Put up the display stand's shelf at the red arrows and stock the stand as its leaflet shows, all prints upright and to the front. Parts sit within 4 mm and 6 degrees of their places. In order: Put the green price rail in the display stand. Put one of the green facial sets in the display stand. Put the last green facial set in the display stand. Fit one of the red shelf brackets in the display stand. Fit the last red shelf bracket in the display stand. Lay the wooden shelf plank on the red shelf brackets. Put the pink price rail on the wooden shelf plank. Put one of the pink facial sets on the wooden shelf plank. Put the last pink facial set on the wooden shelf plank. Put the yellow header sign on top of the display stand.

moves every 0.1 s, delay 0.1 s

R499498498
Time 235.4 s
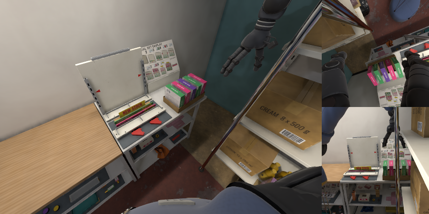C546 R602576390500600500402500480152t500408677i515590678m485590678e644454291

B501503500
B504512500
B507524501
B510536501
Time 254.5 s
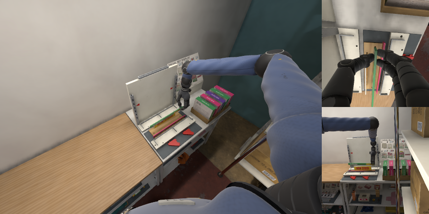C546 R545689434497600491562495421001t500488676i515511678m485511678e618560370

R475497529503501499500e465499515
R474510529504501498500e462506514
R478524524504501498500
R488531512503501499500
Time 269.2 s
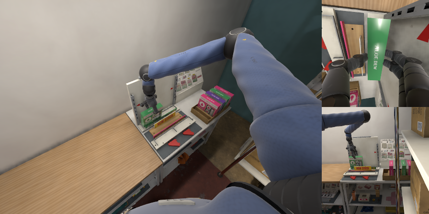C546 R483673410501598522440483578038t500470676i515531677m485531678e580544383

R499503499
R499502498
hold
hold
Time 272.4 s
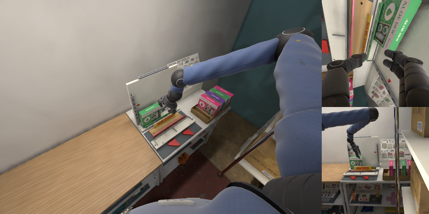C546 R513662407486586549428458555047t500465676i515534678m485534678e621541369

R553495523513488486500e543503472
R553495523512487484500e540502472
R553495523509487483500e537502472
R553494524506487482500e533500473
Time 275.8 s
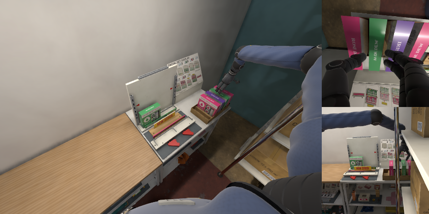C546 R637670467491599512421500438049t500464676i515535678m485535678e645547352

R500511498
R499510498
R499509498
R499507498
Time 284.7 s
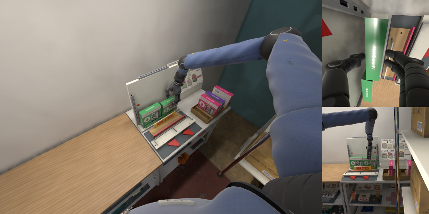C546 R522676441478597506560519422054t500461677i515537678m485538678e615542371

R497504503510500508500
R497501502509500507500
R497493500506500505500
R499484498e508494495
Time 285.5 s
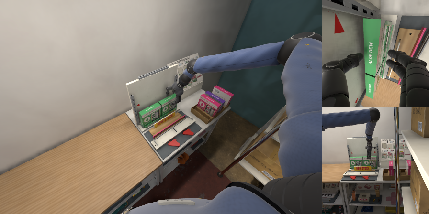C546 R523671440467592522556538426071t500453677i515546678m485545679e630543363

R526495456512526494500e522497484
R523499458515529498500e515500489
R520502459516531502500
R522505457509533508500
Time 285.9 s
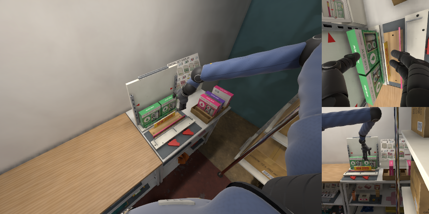C546 R534669424483587546530549418084t500446677i515552678m485552678e640541356

R524508456502535514500e517517487
R525513455498536518500e519517486
R523516457495535518500e517519485
R520520463487532515500e512516490
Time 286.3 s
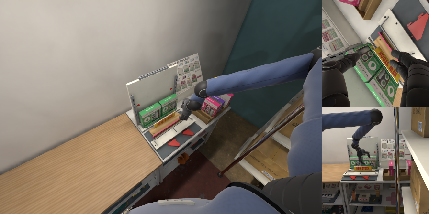C546 R545672405494582557476554420084t500446677i515552678m485553678e648548350

R516523471478529512500
R511525480471525506500
R508526486466523502500
R506529490464521498500
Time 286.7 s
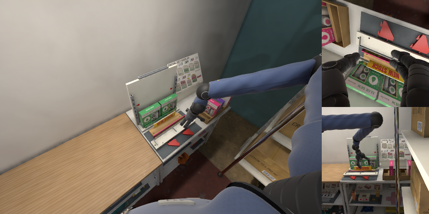C546 R552683392499594533434524429084t500446677i515552678m485553678e648552350

R504533493466519495500e459511532
R502535494477514495500e463517527
R501534495488509496500e476519516
R501524496e487515508
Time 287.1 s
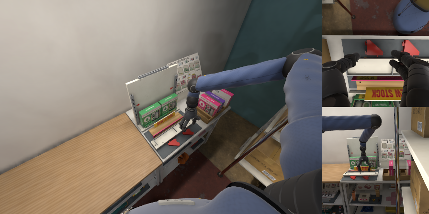C546 R555697387506599489416499445084t500446677i515552678m485553678e635556360

R500513498e494512503
R499504499e496506502
hold
hold
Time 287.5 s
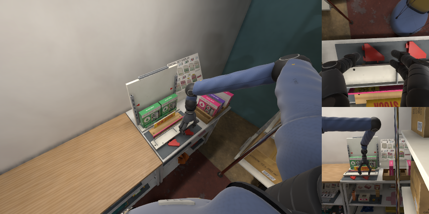C546 R556706386507599484414498448084t500446677i515552678m485553678e631562362

hold
hold
R499499499
R500504498
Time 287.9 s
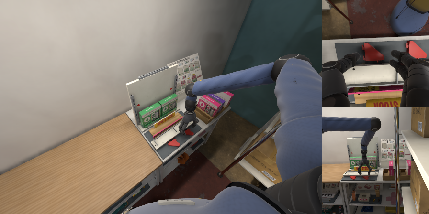C546 R556706386507599485415498448084t500446677i515552678m485553678e631561362

R500509498
R500514498
R500516498
R500515498
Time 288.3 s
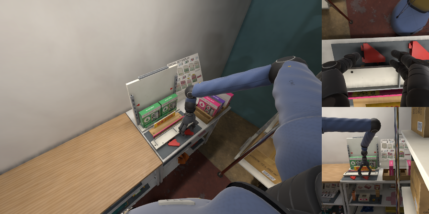C546 R556711386507599485415498448084t500446677i515552678m485553678e631564363

R500512499
R500508499
R499505499
hold
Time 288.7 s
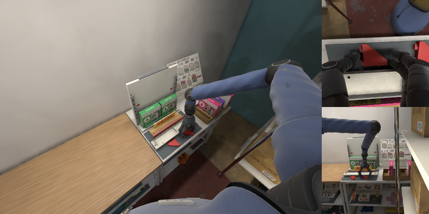C546 R556716386507599484415498448084t500446677i515552678m485553678e629568363

R499500499
hold
Rt500508500i500492500m500492500
Rt500512500i500488500m500488500
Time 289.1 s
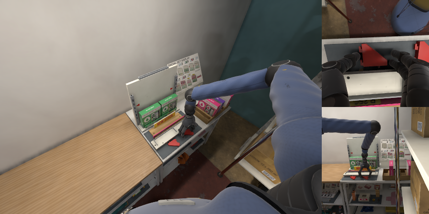C546 R556717386507599485415498448084t500446677i515552678m485552678e629568363

Rt500512500i500488500
Rt500512500i500488500m500488500
Rt500498500i500495500m500488500
Ri500495500m500500499
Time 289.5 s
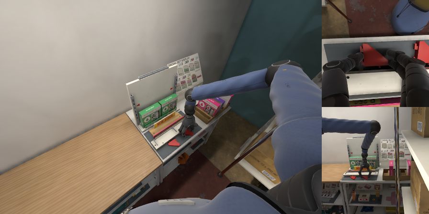C546 R556716386507599485415498448064t500457677i515538678m485548678e630568363

Rt500504499i500499499m500498499
Rt500512498i500495499m500494499
Rt500517497i500491498m500489499
Rt500516497i500491498m500486499
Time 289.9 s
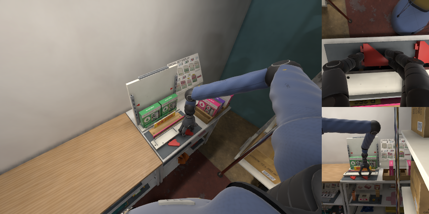C546 R556717386507599485415498448060t500459676i515534677m485549678e630568363

Ri500492498m500484498
Rt500514497i500495499m500482498
hold
Ri500498500
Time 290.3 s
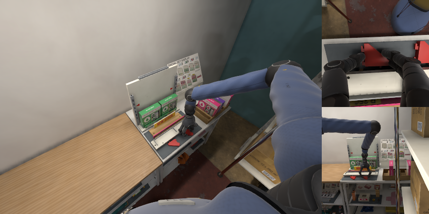C546 R556717386507599485415498448054t500461676i515525675m485549678e630568363

Rm500483498
R500498498
R500494498
R499488499m500481498
R499480499
R499471500500497500500e506483498
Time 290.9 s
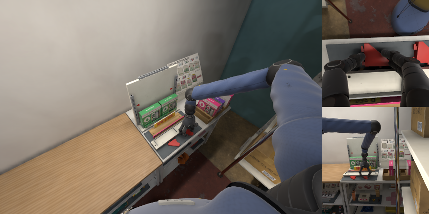C546 R556715386507599485415498448053t500461676i515524675m485549678e630567362

R498460501500492502500e508475497
R496452504501482503500
R494450507503471504500
R491453511503465504500
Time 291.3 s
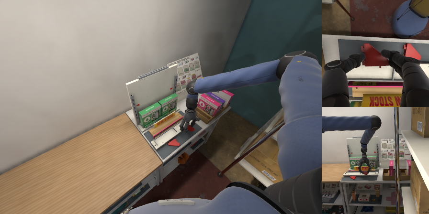C546 R555698387506599487423496436053t500461676i515524675m485549678e634556361

R490458514503462504500e500474499
R488464518503461503500e498474501
R487469520504462502500e496478502
R486473521504462502500e493481503
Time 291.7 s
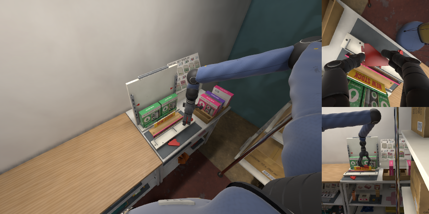C546 R552680394505600495469497405053t500461676i515524675m485549678e635544360

R486477522504462501500e491483504
R486479523505462500500e491485504
R484480525505461499500e490486505
R483482526505462498500e488487506
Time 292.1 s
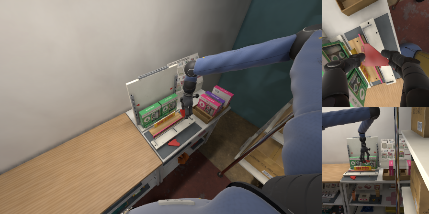C546 R546670405503600504527503404053t500461676i515524675m485549678e631536362

R483484527505462498500e485488507
R482485529506462497500e484487507
R479487531506462496500e480488509
R476491534506463495500e480500511
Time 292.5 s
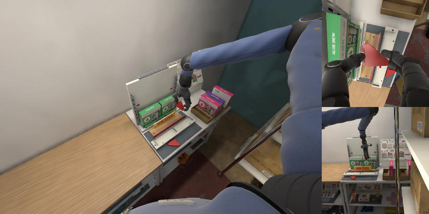C546 R538664418502599513576507435053t500461676i515524675m485549678e624529365

R472497538506464495500e477512514
R473503536505472495500e476512514
R476507531503484497500e473510514
R481507523502492499500e477507511
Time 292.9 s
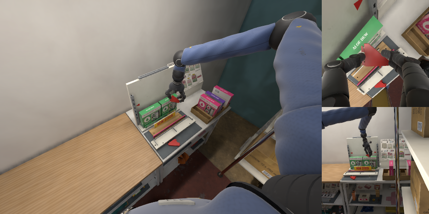C546 R528663434501598520598503482053t500461676i515524675m485549678e613530371

R487504513e485506507
R494501505e495507503
R498500500e500507501
Re499504501
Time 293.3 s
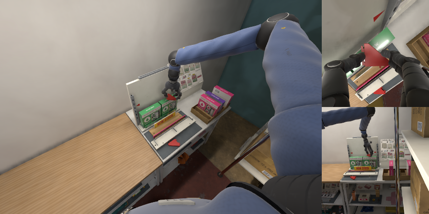C546 R522665442500598522599502489053t500461676i515524675m485549678e606532374

R499498499501500500500
R498498499
hold
hold
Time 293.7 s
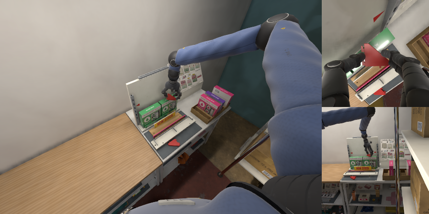C546 R522665442500597522599502489053t500461676i515524675m485549678e605532374

hold
R499499499
R498500499
R498502500
R498502500500501500500
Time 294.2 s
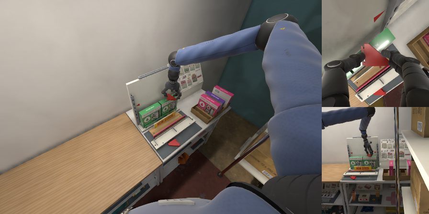C546 R522666442500597522599502489053t500461676i515524675m485549678e605532374

R498502500
R497502500
R498502500
R498502499
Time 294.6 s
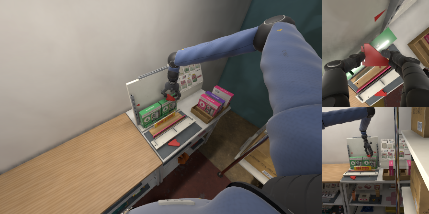C546 R521667443500598522599502488053t500461676i515524675m485549678e604533375

R499503498
R499503498
R499502499
R499501499
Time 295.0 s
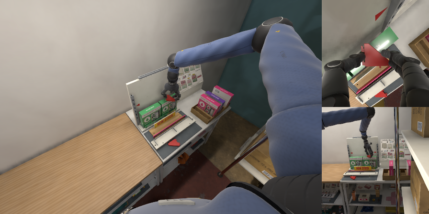C546 R521669443500597522599502488053t500461676i515524675m485549678e604534375

hold
hold
hold
Rt500507499m500490499
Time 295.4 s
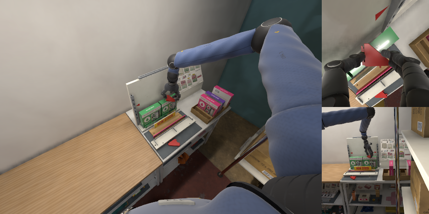C546 R521670443500597522599502488053t500461676i515524675m485549678e603535375

Rt500501500m500499500
Rt500498500i500502500m500501500
Rt500497500i500503500m500503500
Rt500496500i500505500m500503500
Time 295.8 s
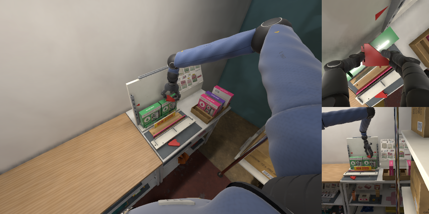C546 R521670443500597522599502488055t500460676i515524675m485551678e603535375

Rt500494500i500512501m500506500
Ri500517502m500504500
Ri500516502m500500501
Rt500498500m500496500
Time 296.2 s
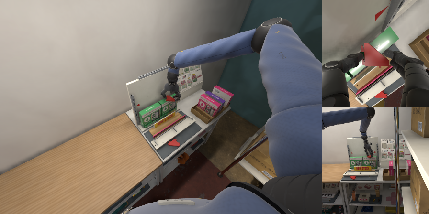C546 R521670443500597522599502488069t500454676i515535677m485555678e603535375

Rm500494500
R499496498i500503501m500493500
R499492498i500502500m500494500
R500487498t500508500i500491500m500493500
